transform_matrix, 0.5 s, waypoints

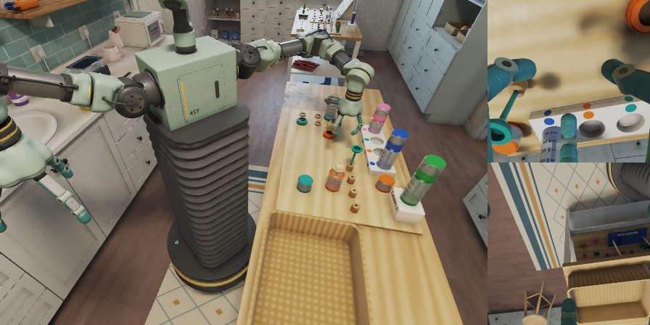R 321 -468 393, 0 0 -100, 0 100 0, 142, tips 0 -82 147, 71 41 147, -71 41 147. L 337 512 139, 0 0 -100, -84 54 0, 67, tips 0 42 146, 36 -21 146, -36 -21 146. Base. Camera 787 -364 780, -58 45 -68, 61 79 0
right matrix: -1.000 0.001 0.001 0.321 0.001 1.000 0.001 -0.468 -0.001 0.001 -1.000 0.393; gripper: 0.142; thumb: 0.000 -0.082 0.147; index: 0.071 0.041 0.147; middle: -0.071 0.041 0.147
left matrix: -0.537 -0.844 -0.001 0.337 -0.844 0.537 0.003 0.512 -0.002 0.002 -1.000 0.139; gripper: 0.067; thumb: 0.000 0.042 0.146; index: 0.036 -0.021 0.146; middle: -0.036 -0.021 0.146
base: 0.000 0.000 0.000

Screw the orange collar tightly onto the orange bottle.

right matrix: -1.000 0.001 0.001 0.321 0.001 1.000 0.000 -0.468 -0.001 0.000 -1.000 0.393
left matrix: -0.372 -0.928 0.004 0.237 -0.928 0.372 0.001 0.588 -0.003 -0.004 -1.000 0.054; gripper: 0.068; middle: -0.037 -0.021 0.146
